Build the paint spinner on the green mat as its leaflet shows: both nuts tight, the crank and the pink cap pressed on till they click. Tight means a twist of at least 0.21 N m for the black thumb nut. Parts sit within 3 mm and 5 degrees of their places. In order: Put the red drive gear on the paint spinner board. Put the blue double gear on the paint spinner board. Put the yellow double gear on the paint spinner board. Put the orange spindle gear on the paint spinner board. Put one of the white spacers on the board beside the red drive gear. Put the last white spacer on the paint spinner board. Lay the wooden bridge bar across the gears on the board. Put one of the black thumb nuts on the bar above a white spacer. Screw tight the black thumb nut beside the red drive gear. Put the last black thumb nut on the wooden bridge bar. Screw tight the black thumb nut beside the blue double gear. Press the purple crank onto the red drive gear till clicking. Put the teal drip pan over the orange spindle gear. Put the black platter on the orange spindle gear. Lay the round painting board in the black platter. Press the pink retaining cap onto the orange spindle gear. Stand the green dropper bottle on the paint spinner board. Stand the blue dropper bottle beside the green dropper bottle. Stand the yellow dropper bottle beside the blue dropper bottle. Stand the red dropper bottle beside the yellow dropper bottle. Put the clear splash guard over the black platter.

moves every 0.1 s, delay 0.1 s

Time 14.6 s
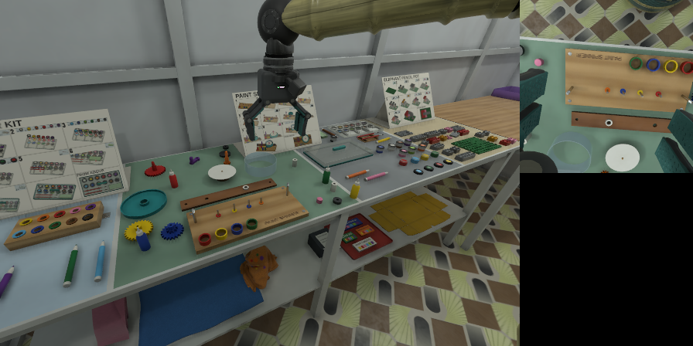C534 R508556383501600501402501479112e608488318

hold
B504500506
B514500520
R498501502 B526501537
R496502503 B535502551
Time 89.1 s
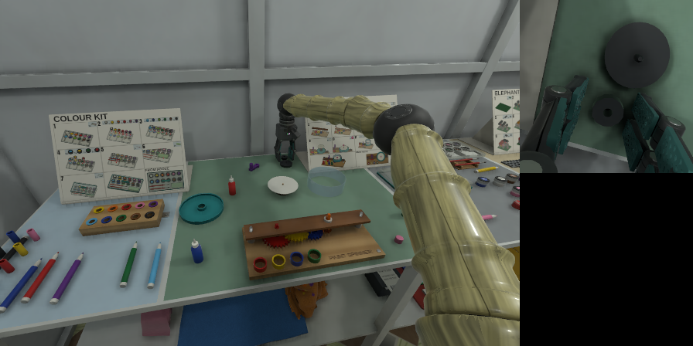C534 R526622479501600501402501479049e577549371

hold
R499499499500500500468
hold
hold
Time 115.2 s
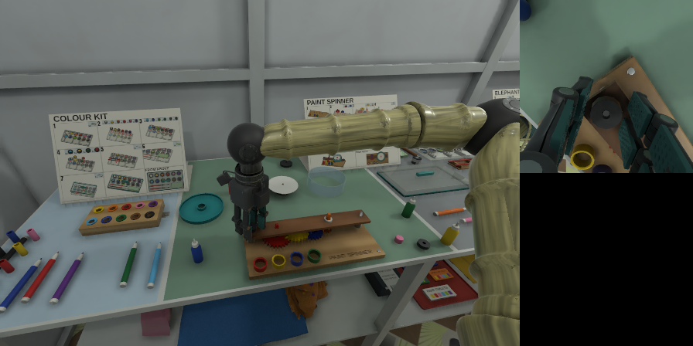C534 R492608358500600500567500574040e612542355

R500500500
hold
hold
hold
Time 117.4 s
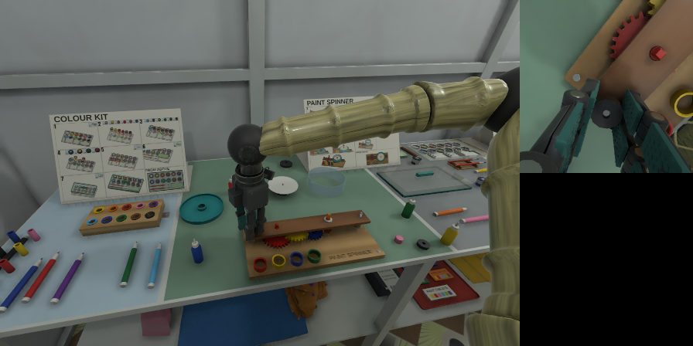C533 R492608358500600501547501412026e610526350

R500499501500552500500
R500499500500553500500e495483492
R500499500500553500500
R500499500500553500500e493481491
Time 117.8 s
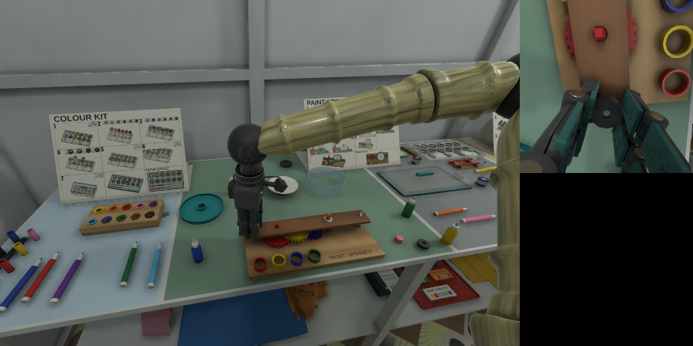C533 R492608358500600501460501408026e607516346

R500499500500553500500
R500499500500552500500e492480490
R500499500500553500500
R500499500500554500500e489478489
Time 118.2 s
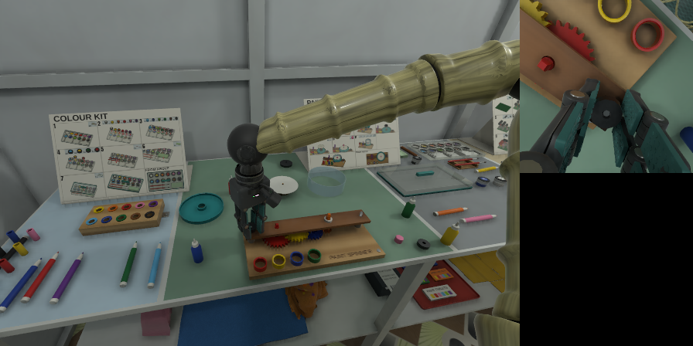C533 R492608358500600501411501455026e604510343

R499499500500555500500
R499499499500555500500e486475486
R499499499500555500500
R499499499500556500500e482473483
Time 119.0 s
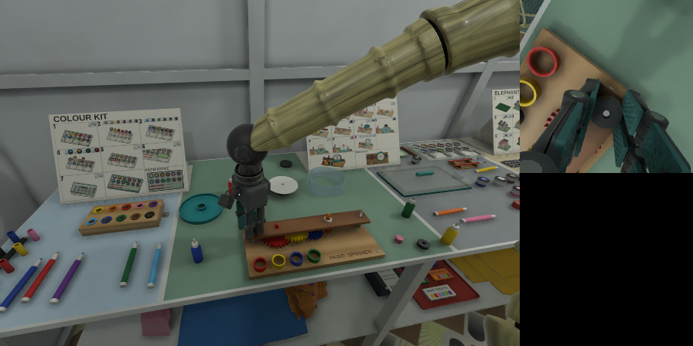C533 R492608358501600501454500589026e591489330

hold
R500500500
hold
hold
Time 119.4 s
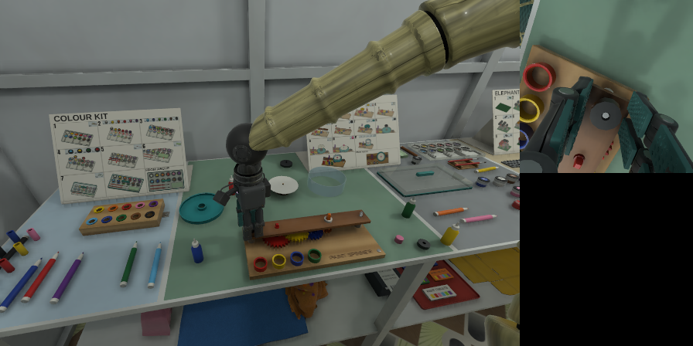C534 R492608357501600501467500594040e589487328

hold
R500500500500477500500e512514510
R500500500500453500500
R501501500500445500500e522530520
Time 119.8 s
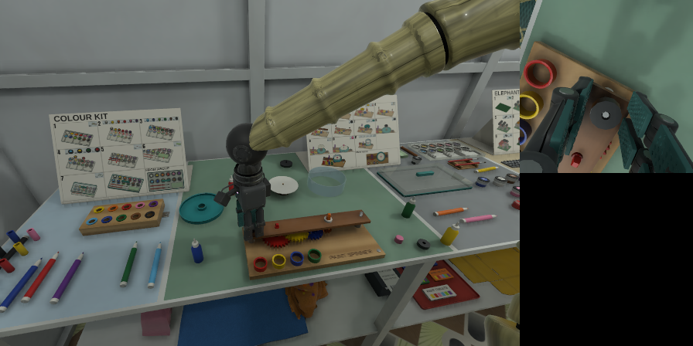C533 R492608358501600501446500584040e593492332

R500500500500445500500
R500500500500445500500e518528517
R500500500500445500500
R500500500500445500500e514526515
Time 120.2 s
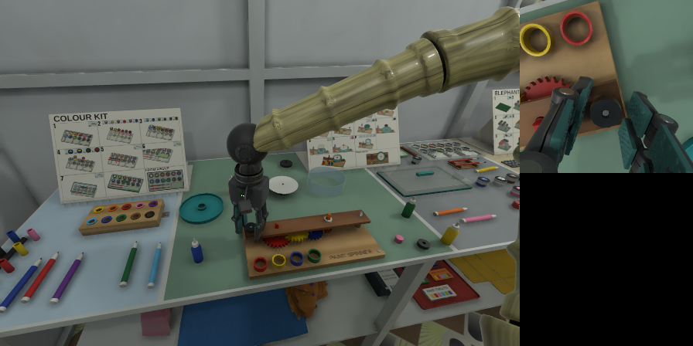C533 R492608358500600501401500516040e601504339

R500500500500446500500
R500501501500446500500e510524512
R500500500500447500500e509523511
R500500500500448500500e508521510
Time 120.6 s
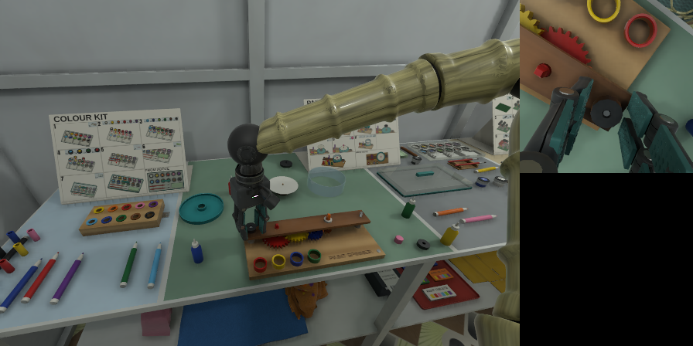C534 R492608358500600501421501439040e606514344

R500500500500448500500e506519509
R499500500500448500500e506519508
R499500500500447500500
R500500500500447500500e505518508
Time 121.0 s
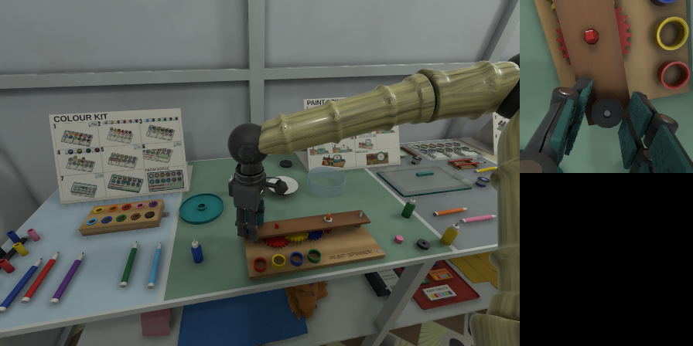C534 R492608358500600501478501402040e608520347

R500500500501447500500
R500501500501447500500e504517507
R499500499500448500500
R499500500500448500500e503517507
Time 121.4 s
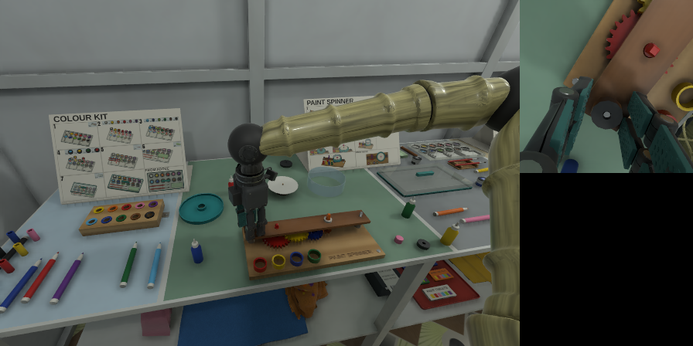C533 R492608358500600501563501422040e610529351

R499500500500448500500
R500500500500447500500e502516506
R500500499500447500500
R500500499500448500500e502515505
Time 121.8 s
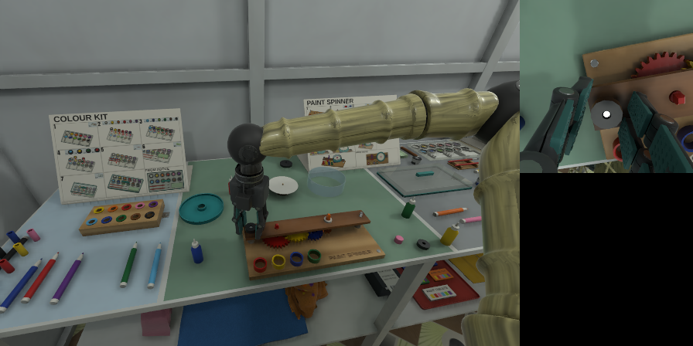C534 R492608358500600501598500480040e611534353

R499500499500448500500
R499500500500451500500e501514505
R500499500500461500500
R500500500500473500500
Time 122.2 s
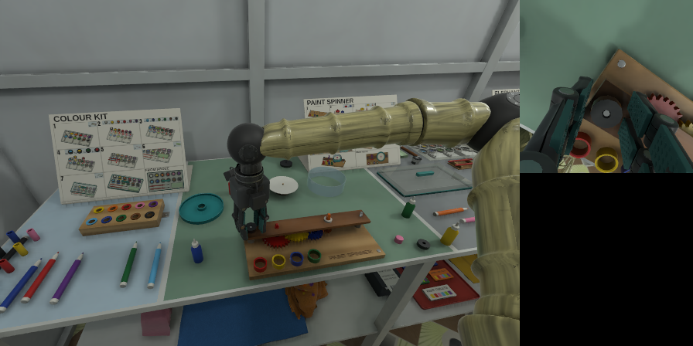C534 R492608358500600500584500554040e612540355

R500500499500486500500
hold
hold
R500500500500500500461
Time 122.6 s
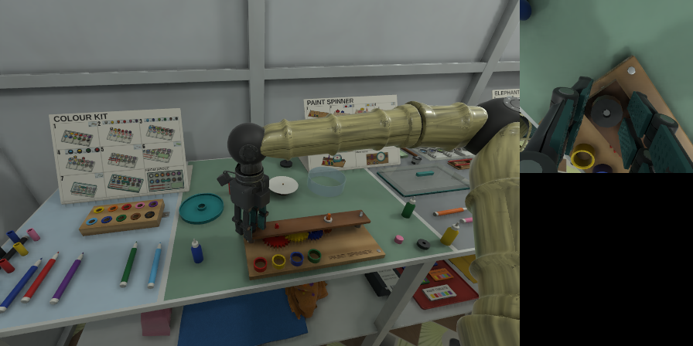C534 R492608357500600500567500574040e612541355

hold
hold
R499500500
hold
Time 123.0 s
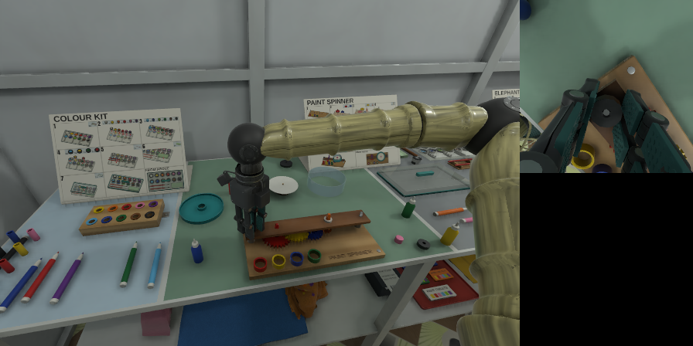C534 R492608358500600500567500574027e612541355

hold
R499500500500522500500e500497499
R499500500500543500500
R499500500500550500500e499489496
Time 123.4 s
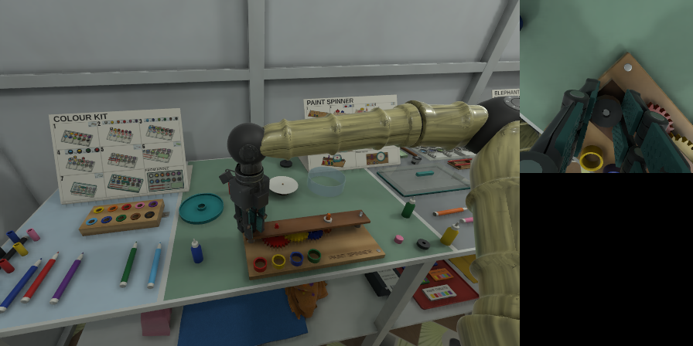C534 R492608358500600500582500557026e612541355

R499500500500551500500
R499500501500551500500e498488496
R499500501500551500500
R499500501500551500500e499486495
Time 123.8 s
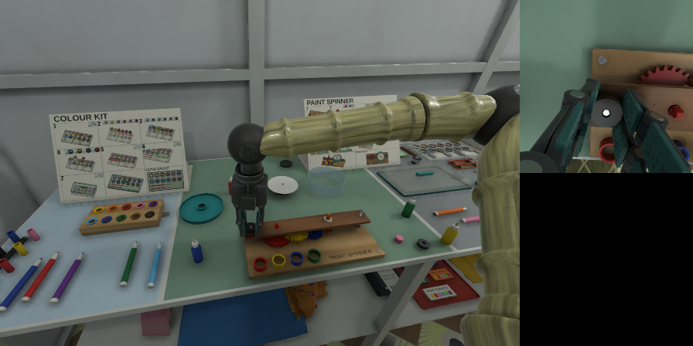C533 R492608358500600501597500475026e611534353

R500500501500551500500e499488495
R500500501500552500500
R500500501500552500500e497485494
R500500501500553500500
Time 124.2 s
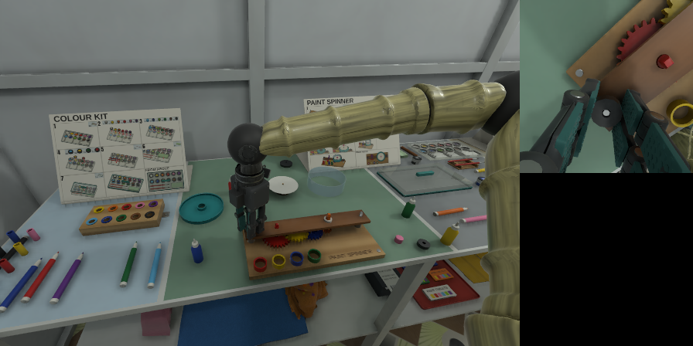C533 R492608358500600501551501414026e610527350

R500500501500554500500e496484493
R500500501500553500500
R500500501500553500500e495483493
R500500500500554500500e495483493
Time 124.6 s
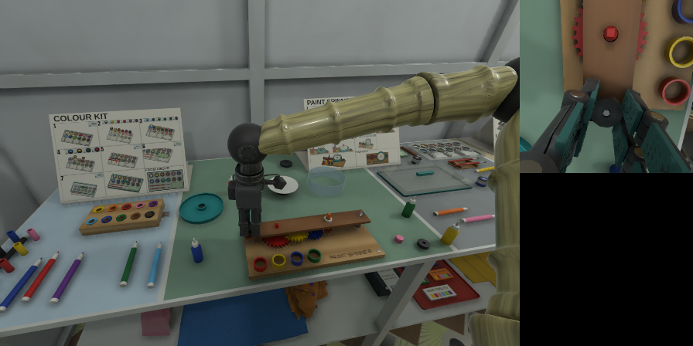C533 R492608358500600501484501401026e608521348

R500500500500554500500
R500500500500553500500e493481491
R500500500500553500500
R500500500500553500500e491479489
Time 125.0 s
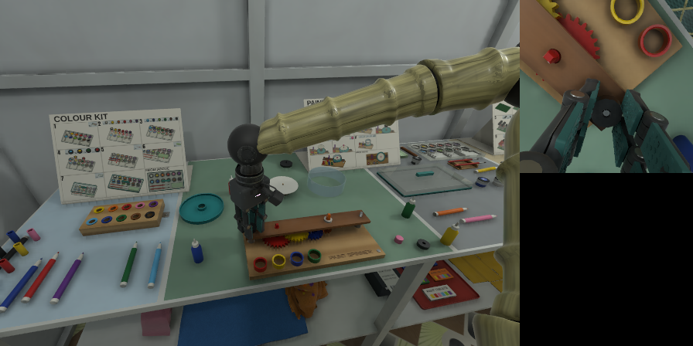C534 R492608358500600501412501452026e604511343

R500500499499554500500
R500500499499554500500e489478488
R499500499500553500500e488478488
R499500499500553500500
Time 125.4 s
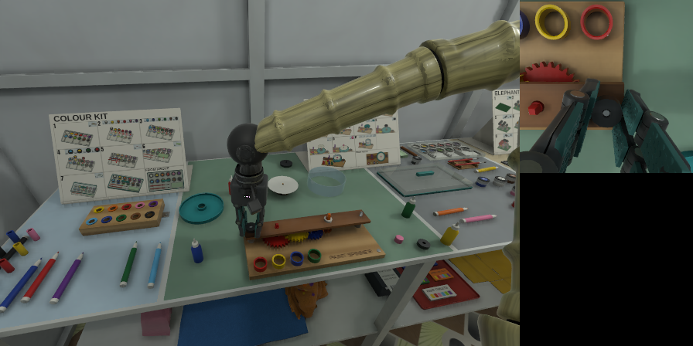C534 R492608358501600501405500531026e599501338

R499500499500553500500e484474485
R499500499500554500500
R498499499500554500500e480473482
R498499499500547500500
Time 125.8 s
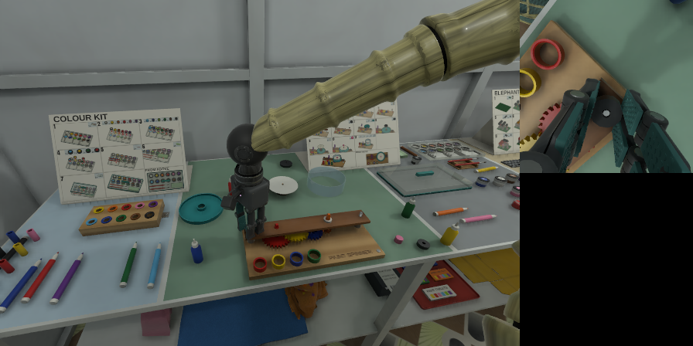C533 R492609358501600500456500590026e591490331

R498499499500536500500e484482486
R498499499500522500500
R498499499500510500500
hold
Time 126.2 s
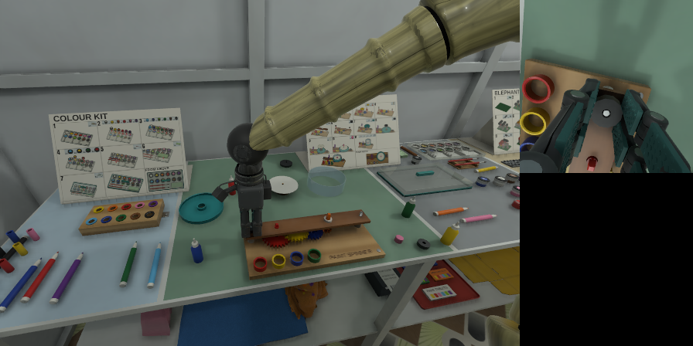C534 R492608358501600500490500600026e587484326

hold
hold
R498499499500500500513
hold
hold
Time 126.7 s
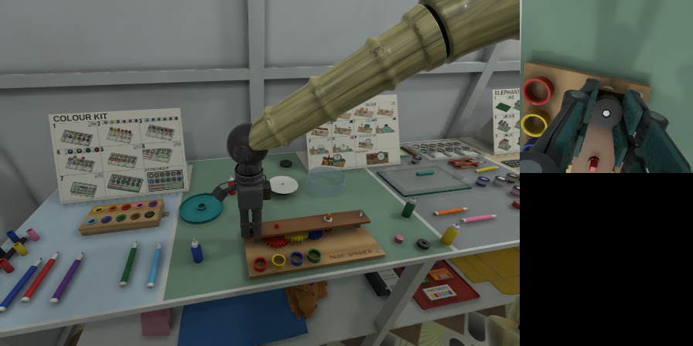C534 R492608358501600501491500600028e587484326

hold
hold
hold
hold
R500500500500479500500e511512510
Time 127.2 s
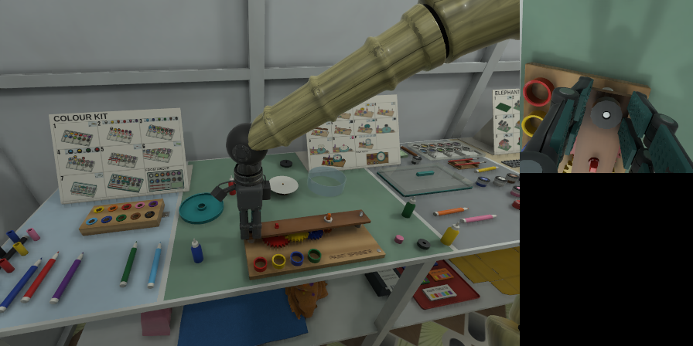C534 R492608357501600501491500600039e587484326

R500500500500458500500
R501500501500451500500e522527519
R500500500500451500500
R500500499500451500500e518526516
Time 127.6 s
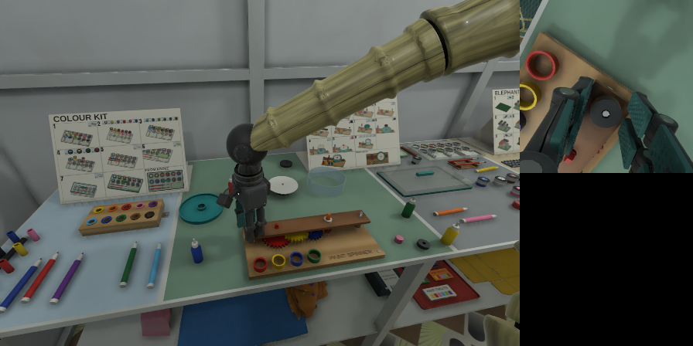C534 R492608357501600501445500583039e593492332

R500500500500453500500
R500500500500461500500e512520512
R500499500500471500500
R499500500500484500500
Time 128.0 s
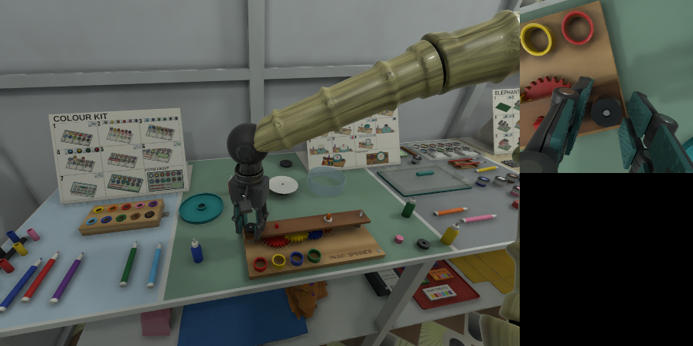C534 R492608357500600501403500525039e601503338

hold
hold
R500499500500501500461
hold
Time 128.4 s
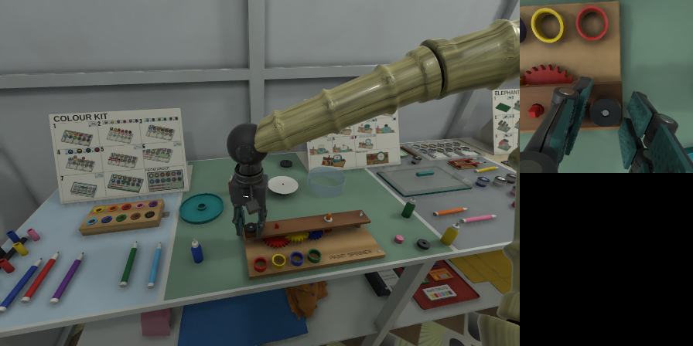C534 R492608358500600501401500516039e601503339

hold
hold
hold
hold
R499500499500516500500e497494497
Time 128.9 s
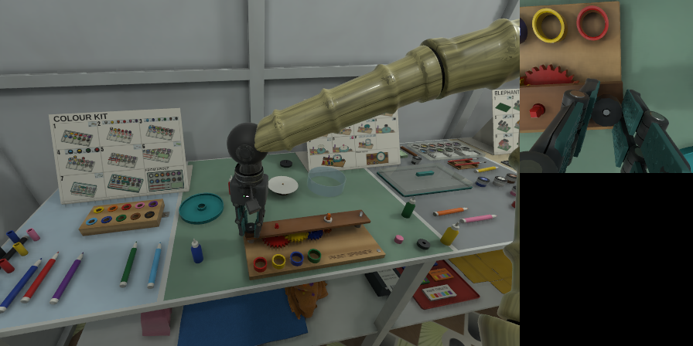C534 R492608358500600501401500517026e601503339

R499500499500533500500
R499500499500541500500e489482489
R499500499500540500500
R499500499499536500500e488483489
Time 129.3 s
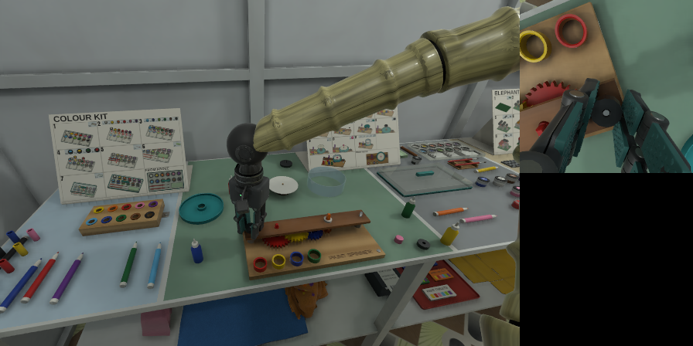C533 R492608358501600501414500550027e598499336

R499499499500530500500
R499499499500518500500
hold
hold
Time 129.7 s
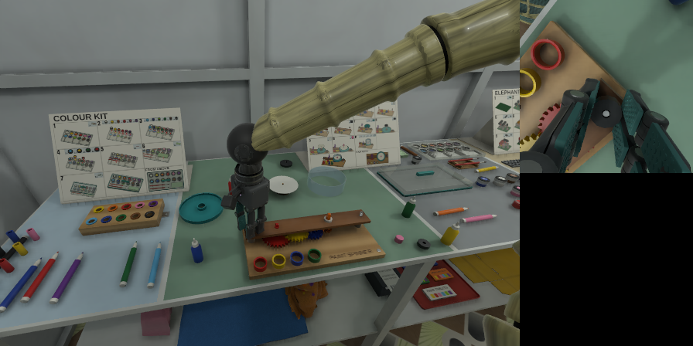C534 R492608358500600501440500580026e594492332

R499499499500511500500e497496498
R499499499500520500500
R499499499500524500500e491488492
R498499499500523500500
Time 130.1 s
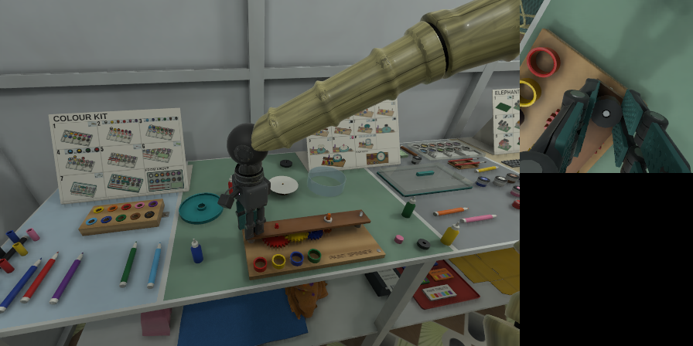C534 R492608357501600501453500588026e592490331

R498499499500516500500
hold
hold
hold
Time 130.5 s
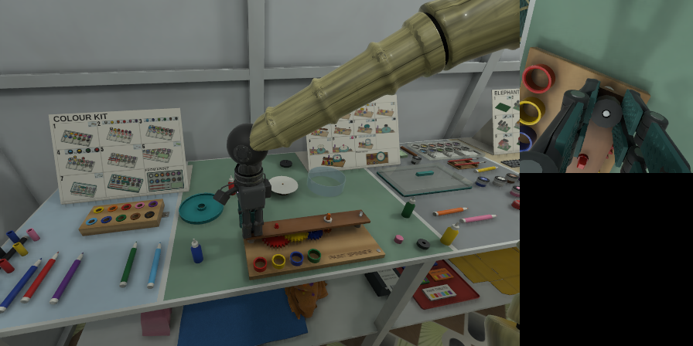C534 R492608357501600501473500596026e589487328

R498499499500517500500e494493495
R498499499500532500500e479478483
R498499499500534500500e468469475
R498499499499531500500e465470473
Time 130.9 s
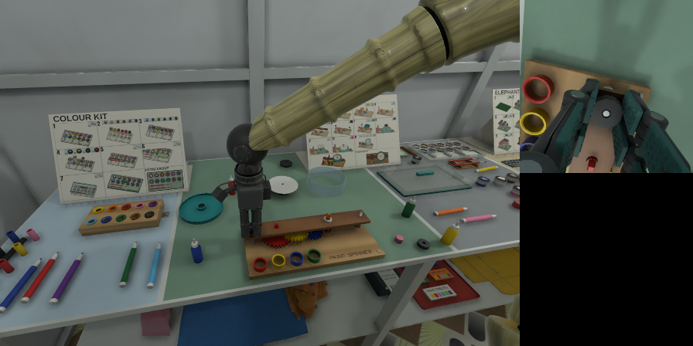C534 R492609358501600500501500600026e582480323

R497499499500528500500e452465464
R497499499500528500500e438462456
R497499499500526500500e439469458
R497499499500518500500e460483474
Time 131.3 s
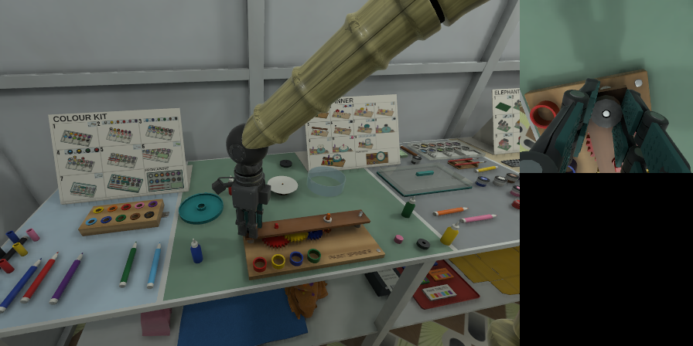C534 R492608358501600500535500594026e566469311

hold
hold
hold
R497499499500501501513
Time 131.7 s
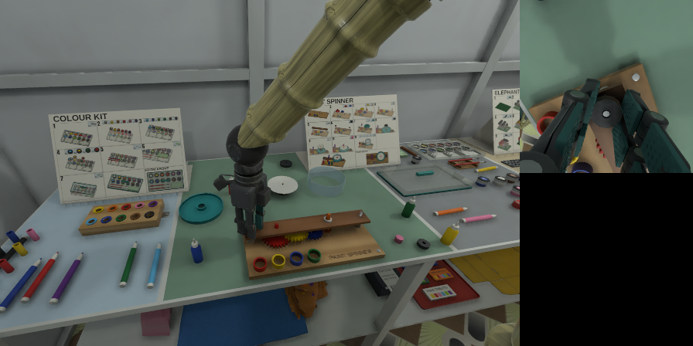C534 R492608358501600500549499587026e556464304

hold
hold
hold
hold
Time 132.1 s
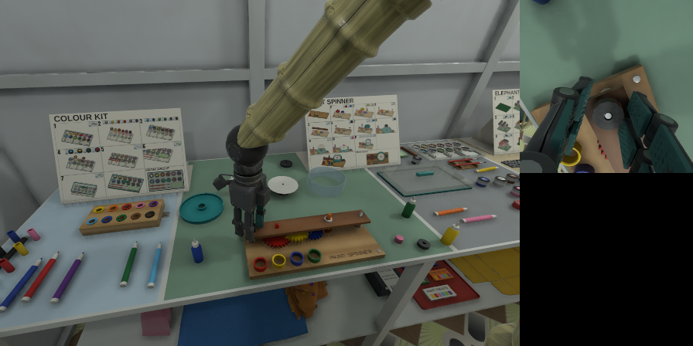C533 R492608357500600501550499587039e556464304

hold
hold
R500500500500482500500e505502504
R500500500500465500500
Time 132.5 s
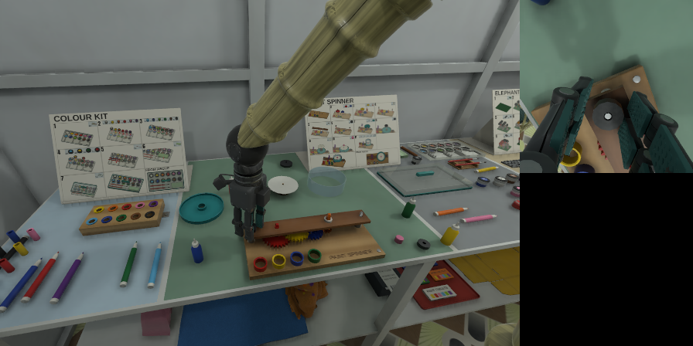C534 R492608357500600500550500587039e556464304

R501500500500459500500e529513520
R501500500500459500500
R500499500500459500500e532518522
R500499499500460499500e531519522
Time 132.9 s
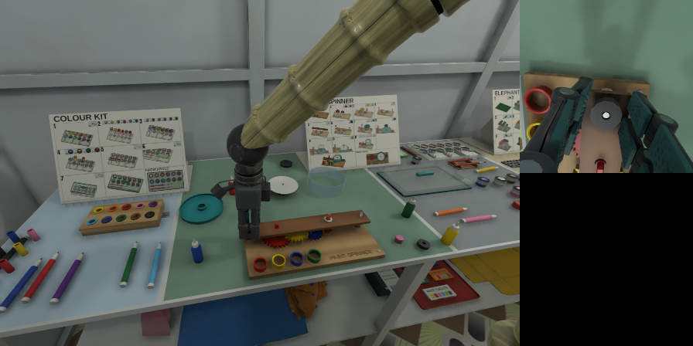C534 R492608357500600500487500599039e570471313

R501500500500465500500
R500500500500473500500
R499500500500485500500
hold
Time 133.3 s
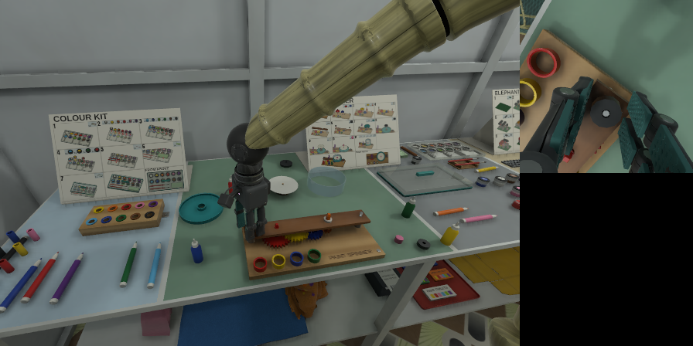C534 R492608357500600500443500582039e578476319

hold
R500500500500500500461
hold
hold
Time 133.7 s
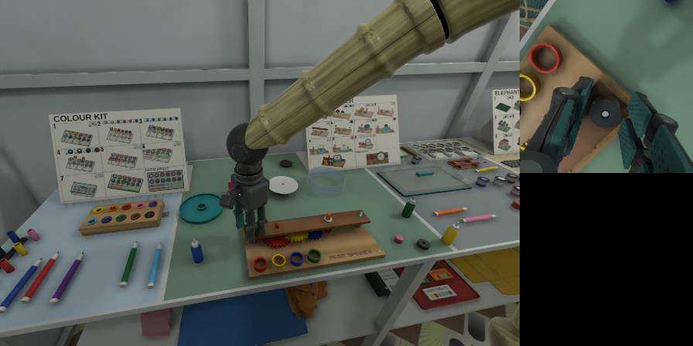C534 R492608358501600500442500581030e578476319

hold
hold
hold
R499500500500523500500e487490490
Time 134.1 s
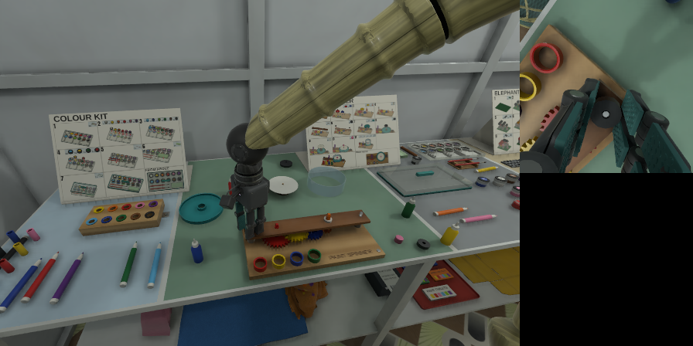C533 R492608357501600500442500581027e578476319

R499500500500544500500e472480479
R498499499501545500500
R498499499501533500500e474485482
R498499500500519500500
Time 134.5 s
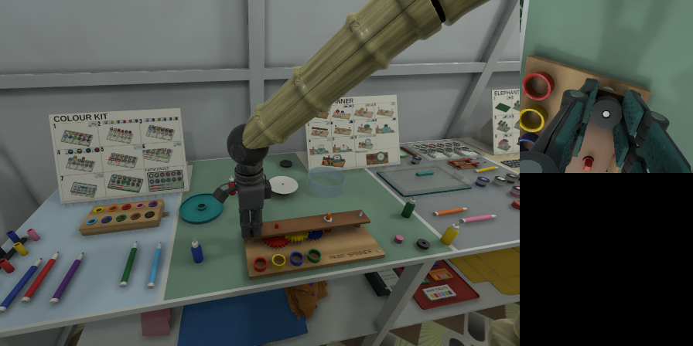C533 R492608358501600500492500600027e568469312

R498499499
hold
R499499500500500500500
hold
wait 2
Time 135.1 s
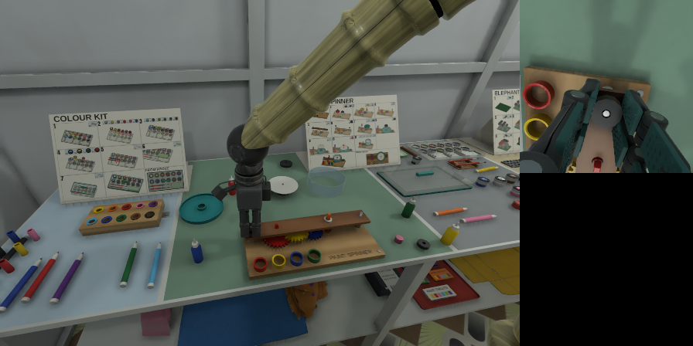C534 R492609358501600500497500600026e566469311

hold
hold
R499499500500500500518
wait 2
R500501500
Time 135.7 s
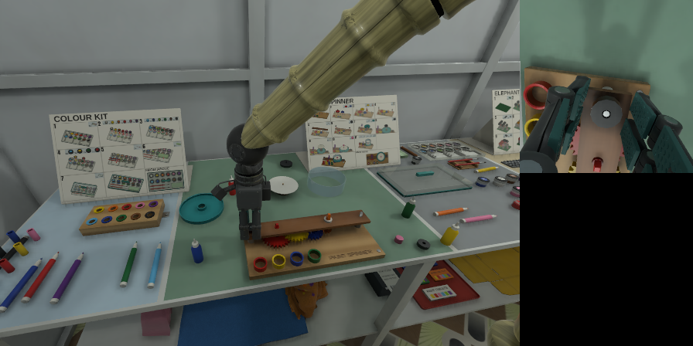C533 R492608358501600500498500600044e566469311

R501497499500499500500
R504484499500496500500
R513474500500489500500e533501490
R530474500500476500500e558510493
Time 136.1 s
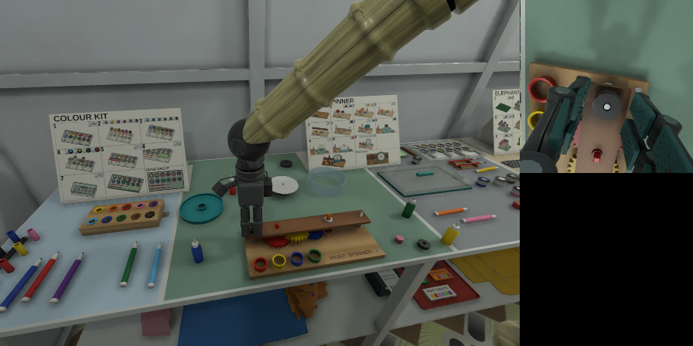C533 R495602358501600501490500599044e573468309

R544481500500464500504e575520497
R552492500499458500500e579529500
R554500499499455499500e578536500
R554504499500454499500e576541497
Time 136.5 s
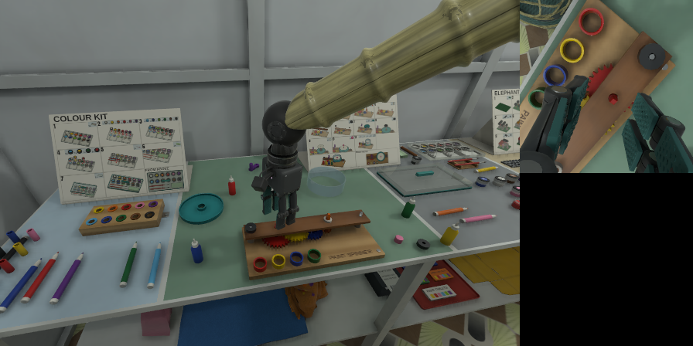C533 R513597357500600500442500581048e598476307

R554505499500455499500e573545493
R554505500500455499500e569549488
R554505500500454499500e566553484
R554505499500454499500e562556481
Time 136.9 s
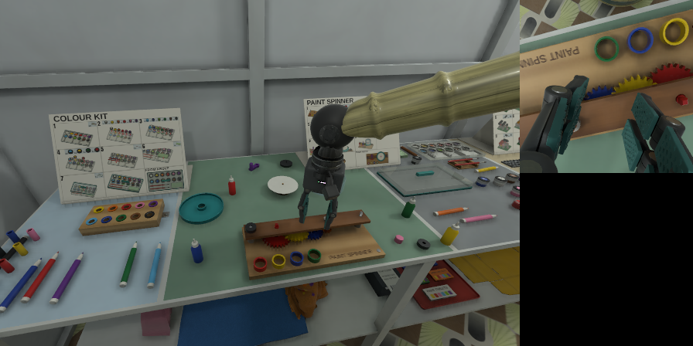C534 R536599357500600501403499526048e631496304

R553504499500456499500e556558478
R549505499500459498500e548558478
R541504499500465498500e537551481
R534503499500471498500e529547485
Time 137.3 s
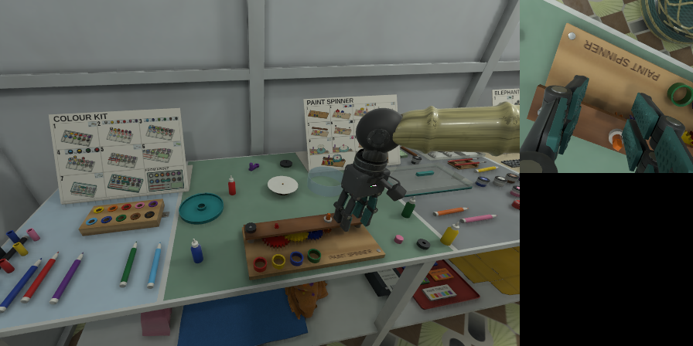C534 R560601357499600501409500458048e660528292

R532502500500473499500e527555488
R533503499500472499500e526567490
R536504499500471499500e522573490
R536504500500470498500e517573491
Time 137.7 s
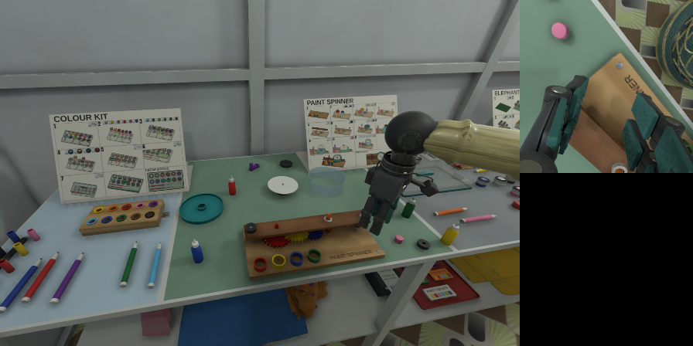C534 R572602357499600501430500428048e670549288

R537503500500468498500e511569491
R540504499499466499500e508564487
R543504499500464499500e505556482
R544507499500464499500e503544479
